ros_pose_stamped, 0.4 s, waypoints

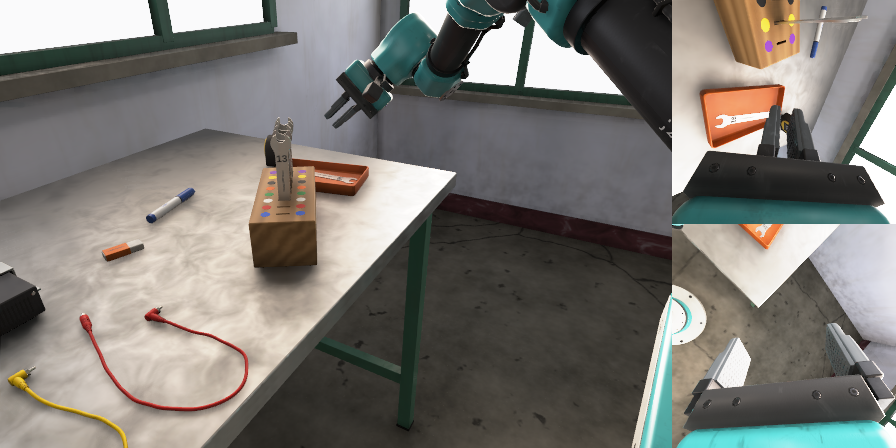R 554 -456 346, 48 21 -85, 83 -42 36, 94. L 739 -138 166, 59 42 -68, 67 21 71, 12. Camera 209 534 393, 55 -69 -47, -79 -61 -2
right_pose: {position: {x: 0.5538, y: -0.4561, z: 0.3457}, orientation: {x: 0.799, y: 0.535, z: 0.269, w: 0.048}}
right_gripper: {position: 0.0940}
left_pose: {position: {x: 0.7389, y: -0.1383, z: 0.1662}, orientation: {x: 0.506, y: 0.765, z: 0.372, w: 0.142}}
left_gripper: {position: 0.0125}

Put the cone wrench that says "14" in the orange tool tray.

left_pose: {position: {x: 0.7264, y: -0.1108, z: 0.1811}, orientation: {x: 0.647, y: 0.637, z: 0.416, w: 0.053}}
